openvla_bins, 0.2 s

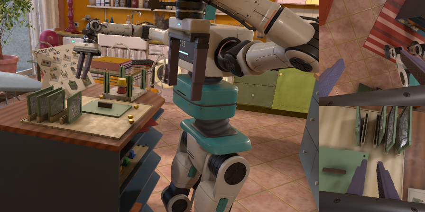R -376 -143 1409, -19 96 -18, -96 -14 25, 23. L 59 -46 729, -5 95 32, -35 -32 88, 128. Base. Camera 1356, 5 -95 -32

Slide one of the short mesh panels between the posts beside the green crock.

114 139 98 136 128 125 45 128 128 128 128 128 128 255 128 128 128
